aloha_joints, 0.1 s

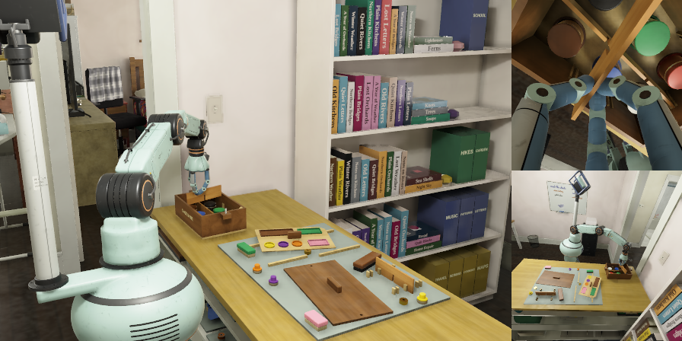R joints 34 64 38 4 72 129, 572 -396 931, 2 0 -100, -96 -26 -2, 1, tips 0 -11 147, 6 4 146, -5 4 147. Torso joints 304. Base. Camera -1311 254 1586, 87 -42 -28, -43 -90 -1
[0.601, 1.123, 0.670, 0.070, 1.253, 2.255, 0.00, 0.000, -0.011, 0.147, 0.006, 0.004, 0.146, -0.005, 0.004, 0.147, 0.304, 0.000, 0.000, 0.000]

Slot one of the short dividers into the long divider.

[0.596, 1.144, 0.649, 0.068, 1.251, 2.357, 0.07, 0.000, 0.007, 0.136, -0.013, -0.008, 0.131, 0.014, -0.009, 0.132, 0.304, 0.000, 0.000, 0.000]
